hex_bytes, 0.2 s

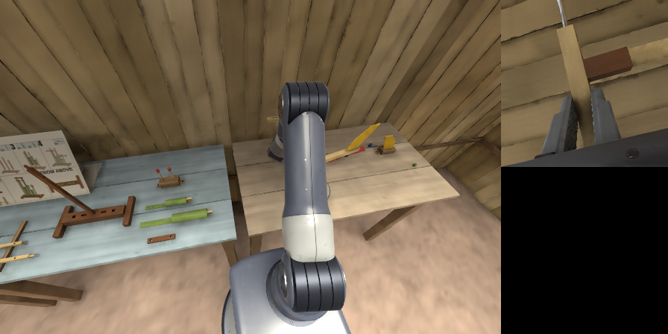R 199 556 720, 41 0 91, 0 100 0, 17. Base. Head -12 52. Camera 809, 0 78 62, 100 0 0

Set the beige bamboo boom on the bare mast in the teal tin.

8008008008008047F9AC9800800800800800
